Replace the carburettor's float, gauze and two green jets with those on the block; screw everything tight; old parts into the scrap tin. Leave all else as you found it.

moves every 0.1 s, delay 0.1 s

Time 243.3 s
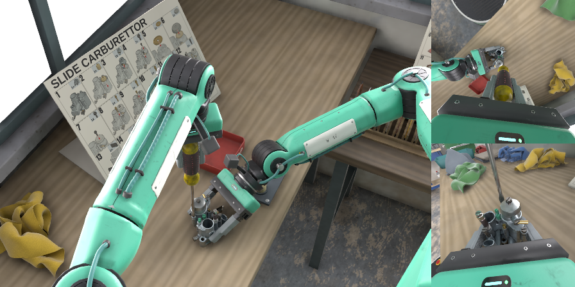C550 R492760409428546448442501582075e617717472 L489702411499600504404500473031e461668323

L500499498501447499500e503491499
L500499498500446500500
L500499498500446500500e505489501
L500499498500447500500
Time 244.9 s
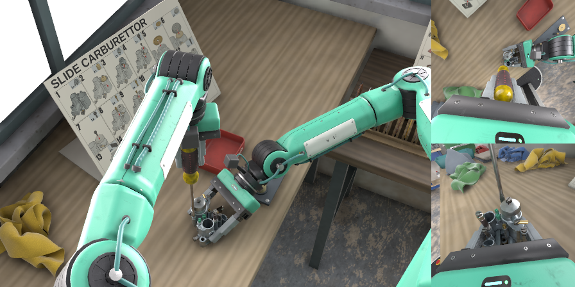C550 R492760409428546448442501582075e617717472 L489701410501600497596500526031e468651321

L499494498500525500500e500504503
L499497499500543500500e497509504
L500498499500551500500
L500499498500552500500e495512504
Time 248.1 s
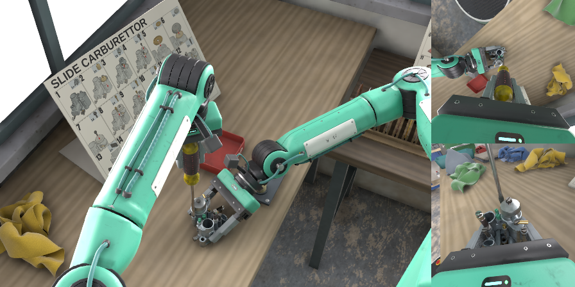C550 R492760409428546448442501582075e617717472 L489701410499600503411500455031e461668323

L499499498500447500500
L499499498500446500500e504491501
L500499498500446501500
L500499498500447501500e505490501
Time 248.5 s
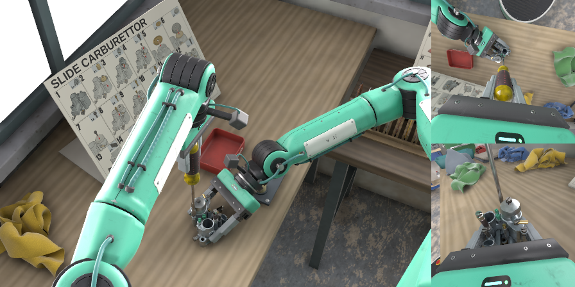C550 R492760409428546448442501582075e617717472 L489701410497600501470500404031e462663322

L500499498500447501500
L500499498500446501500e505491501
L500499498500446501500e506489501
L500499498500447500500
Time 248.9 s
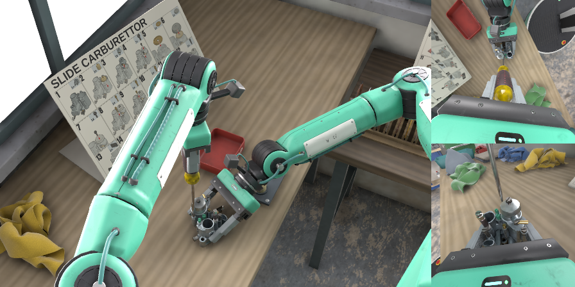C550 R492760409428546448442501582075e617717472 L489701410497600499548500412031e464659322

L501499498500447501500e505491500
L501499498500447501500e506488500
L501499498500446501500
L500499498500446500500e505490499
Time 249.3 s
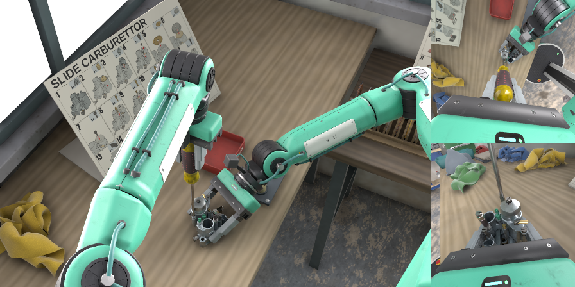C550 R492760409428546448442501582075e616717472 L489701410499600497596500474031e466654322

L500498498500451500500
L500495498500473500500
L500493498500499500500
L500494498500525500500e500504503
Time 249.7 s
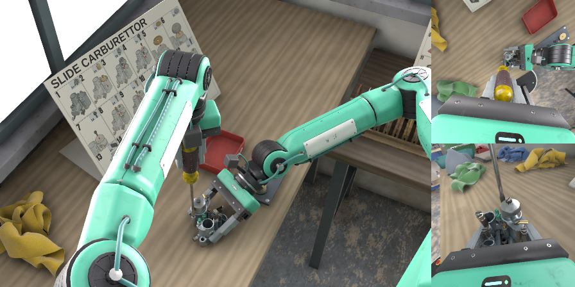C550 R492760409428546448442501582075e617717472 L489701410501600497596500527031e467651321

L500497498500544500500e498508504
L500498499500551500500
L500499499500552500500e495513504
L500499498500552500500
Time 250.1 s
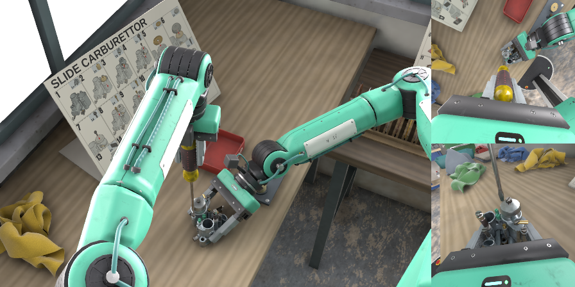C550 R492760409428546448442501582075e617717472 L489700410499600497593500464031e466655322

L500499498500552500500e496510502
L499499499500552500500
L500499499500553500500
L500500499500553500500e496510501
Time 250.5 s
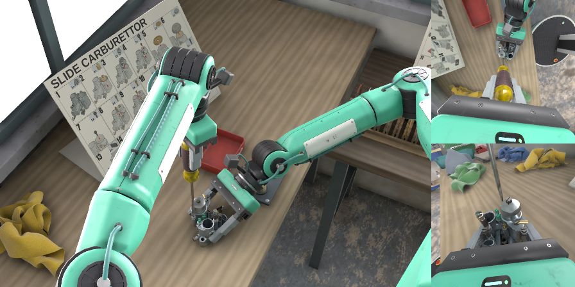C550 R492760409428546448442501582075e617717472 L489700410497600499541500409031e464660323

L500500498500552500500
L501499498500552500500
L500499499501552500500e496511502
L500500499500552500500
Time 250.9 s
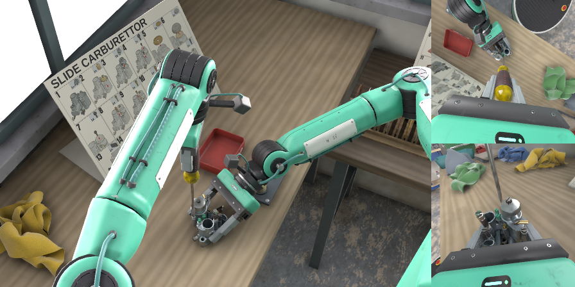C550 R492760409428546448442501582075e617717472 L489700410497600501464500407031e462664322

L501500499500553500500
L501500499500553500500e497511502
L500500498500549500500
L501500498500530499500
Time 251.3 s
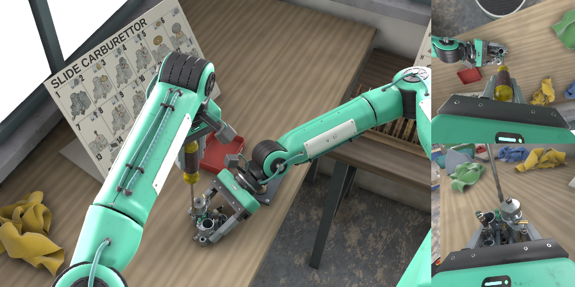C550 R492760409428546448442501582075e617717472 L489700410498600504408500460031e460669323

L501501498500511499500
L501500499
L502499500
L503500501
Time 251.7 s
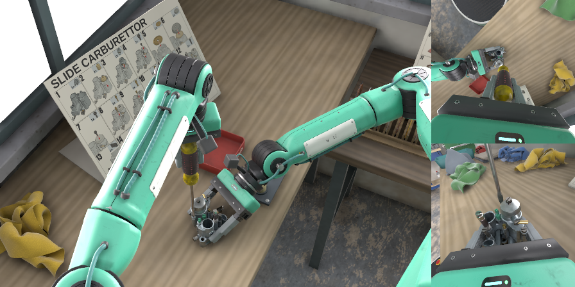C550 R492760409428546448442501582075e617717472 L489701410499600503403500477031e460670323

hold
L501500499
L500500498
L500500498
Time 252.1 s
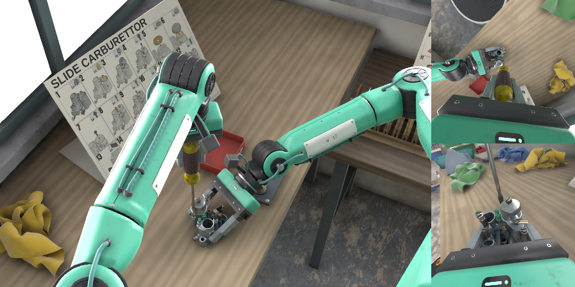C550 R492760409428546448442501582075e617717472 L489701411499600503403500477031e461670324

hold
hold
L500499498501477500500e501495499
L499499498501455500500
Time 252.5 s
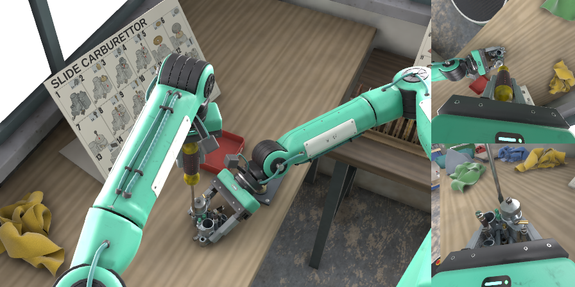C550 R492760409428546448442501582075e617717472 L489701411499600503404500473031e461669323

L499499498501447500500e503491500
L500499498500446500500
L500499498500445500500e504490501
L500499498500445500500
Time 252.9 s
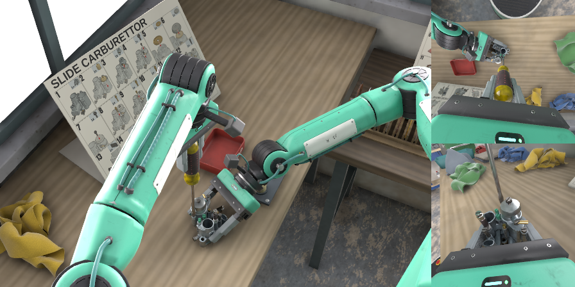C550 R492760409428546448442501582075e617717472 L489701410497600502452500412031e462665323

L500499498500446500500e505490501
L501499498500446500500
L501499498500446500500
L500499499500446500500e505491501
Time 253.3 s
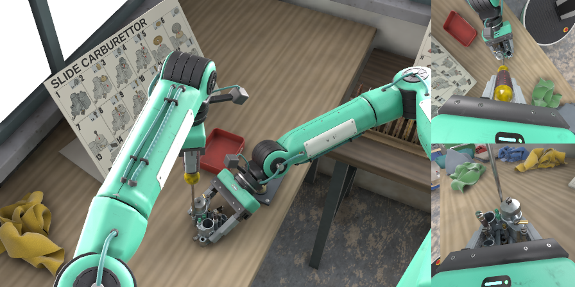C550 R492760409428546448442501582075e617717472 L489701410497600499531500405031e464661323

L500499499500446500500
L501499498501446501500e505490500
L501499498501446501500
L500499498501446500500e505489499
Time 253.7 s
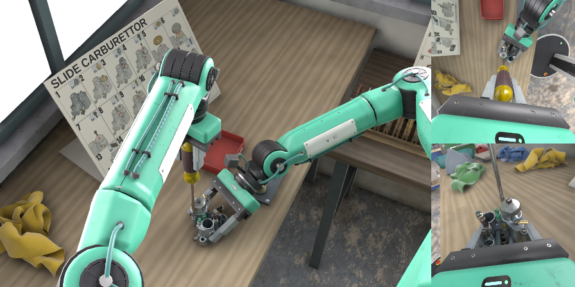C550 R492760409428546448442501582075e616717472 L489701410498600497590500457031e466656322

L500499499501446500500
L500499499501446500500e505489498
L500499499501446500500
L500499498501446500500e505489497
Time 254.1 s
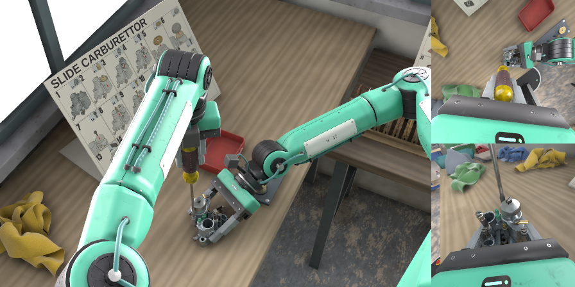C550 R492760409428546448442501582075e617717472 L489701410502600497593500536031e468651321

L500499498501446501500
L500499499501449500500e506489498
L500499499500469500500
L500499499500489500500
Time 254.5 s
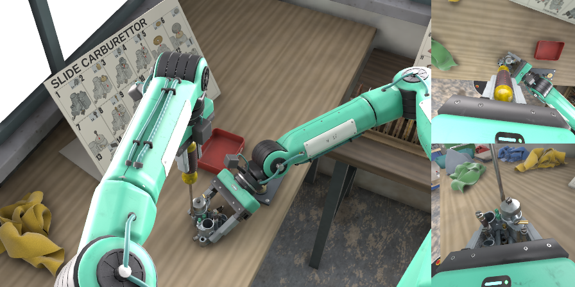C550 R492760409428546448442501582075e617717472 L489701410503600499543500590031e470646319

hold
hold
L500492498
L500485498
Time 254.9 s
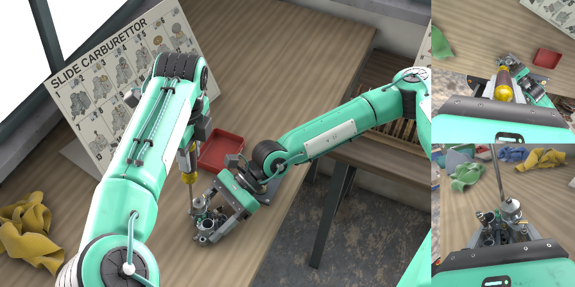C550 R492760409428546448442501582075e617717472 L489701410503600499539500592031e470645319

L500480498
L501479499500503500500
L504486505500521500500e505502511
L507494510500539500500e504509518
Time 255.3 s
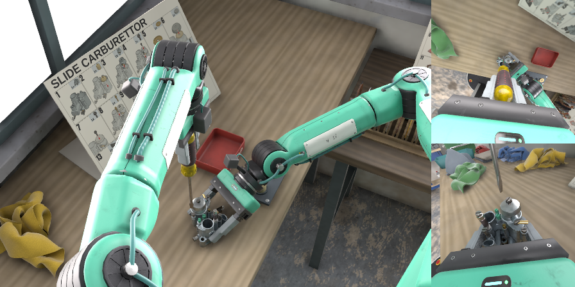C550 R492760409428546448442501582075e617717472 L489693411503600499545500590031e472644320

L509499512500548500500e503514521
L509499512500549500500e504514521
L509499512500550500500e506513521
L509499513500550500500e507512520
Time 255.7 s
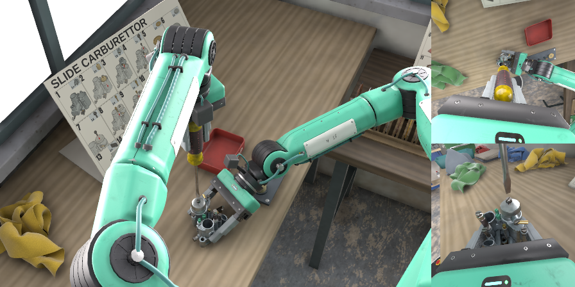C550 R492760409428546448442501582075e616717472 L493693416502600497592500539031e474649328

L509500513500550500500e507512519
L508500511500549501500e507511517
L505502506500549500500e502512511
L501505501500549500500e497513506
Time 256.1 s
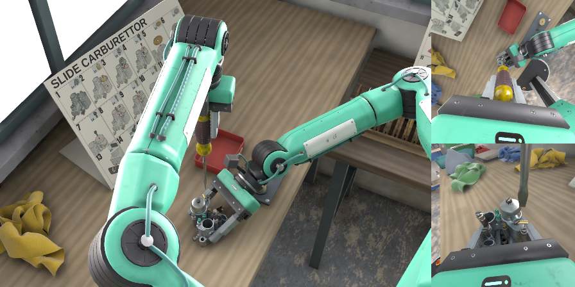C550 R492760409428546448442501582075e616717472 L496693422498600496594500466031e476654334

L499507499500550500500e494514502
L500508499500550500500e495512502
L501506499500549500500e495511501
L501506499500549500500e494513501
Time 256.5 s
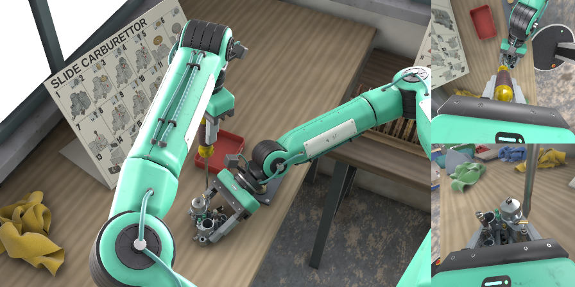C550 R492760409428546448442501582075e616717472 L496697423496600498546500411031e474658335

L500506499500550500500e494513501
L500505499500550500500e494512500
L501504498500549500500e495512501
L501503498500549500500e495512500
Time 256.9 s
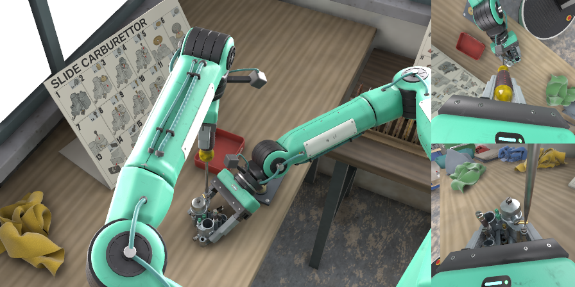C550 R492760409428546448442501582075e616717472 L496699423496600501473500404031e471663335

L500503499500550499500
L500502499500550500500e496510501
L501501499500549500500
L502499498500546500500
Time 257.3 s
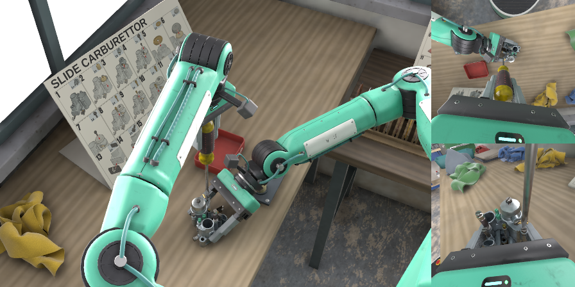C550 R492760409428546448442501582075e616717472 L496701423498600504415500447031e469668335

L501500498500529500500
L500499499500510500500
hold
hold
